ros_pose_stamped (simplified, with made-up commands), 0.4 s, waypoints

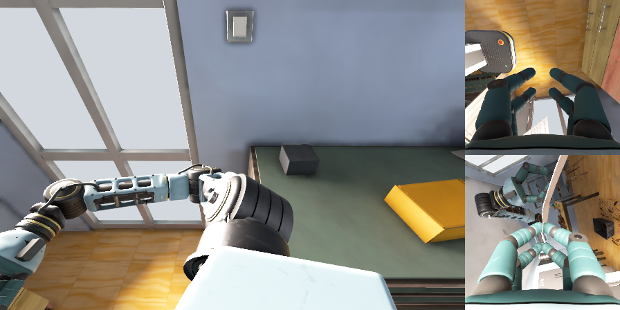R 452 -62 1012, -7 100 1, -34 -1 -94, 0, tips 19 -5 131, 19 6 131, -19 5 130, -19 -6 130. L 527 133 974, 2 0 -100, 100 3 2, 20, tips 18 18 131, 19 -18 131, -19 -18 131, -19 18 131. Base. Head -80 38. Camera 69 -86 1339, 14 -78 -62, -98 -17 0
right_pose: {position: {x: 0.4525, y: -0.0617, z: 1.0123}, orientation: {x: -0.696, y: 0.097, z: 0.146, w: 0.696}}
right_gripper: {position: 0.0000}
right_thumb: {thumb_x: 0.0190, thumb_y: -0.0050, thumb_z: 0.1310}
right_index: {index_x: 0.0186, index_y: 0.0061, index_z: 0.1310}
right_middle: {middle_x: -0.0186, middle_y: 0.0049, middle_z: 0.1304}
right_ring: {ring_x: -0.0186, ring_y: -0.0060, ring_z: 0.1303}
left_pose: {position: {x: 0.5267, y: 0.1326, z: 0.9738}, orientation: {x: 0.698, y: 0.716, z: 0.006, w: 0.007}}
left_gripper: {position: 0.0204}
left_thumb: {thumb_x: 0.0182, thumb_y: 0.0183, thumb_z: 0.1314}
left_index: {index_x: 0.0186, index_y: -0.0183, index_z: 0.1313}
left_middle: {middle_x: -0.0186, middle_y: -0.0183, middle_z: 0.1310}
left_ring: {ring_x: -0.0186, ring_y: 0.0184, ring_z: 0.1311}
base: {forward: 0.0000, left: 0.0000, turn_left: 0.000}
head: {pan: -1.396, tilt: 0.663}

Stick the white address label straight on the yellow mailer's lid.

right_pose: {position: {x: 0.4530, y: -0.0631, z: 1.0118}, orientation: {x: -0.696, y: 0.097, z: 0.145, w: 0.696}}
right_thumb: {thumb_x: 0.0188, thumb_y: 0.0064, thumb_z: 0.1254}
right_index: {index_x: 0.0206, index_y: -0.0099, index_z: 0.1230}
right_middle: {middle_x: -0.0186, middle_y: -0.0097, middle_z: 0.1226}
right_ring: {ring_x: -0.0186, ring_y: 0.0086, ring_z: 0.1232}
left_pose: {position: {x: 0.5265, y: 0.1329, z: 0.9740}, orientation: {x: 0.698, y: 0.716, z: 0.006, w: 0.007}}
left_gripper: {position: 0.0203}
left_thumb: {thumb_x: 0.0182, thumb_y: 0.0190, thumb_z: 0.1314}
left_index: {index_x: 0.0186, index_y: -0.0182, index_z: 0.1313}
left_middle: {middle_x: -0.0186, middle_y: -0.0181, middle_z: 0.1310}
left_ring: {ring_x: -0.0186, ring_y: 0.0189, ring_z: 0.1311}
base: {forward: -0.0001, left: 0.0000, turn_left: 0.000}
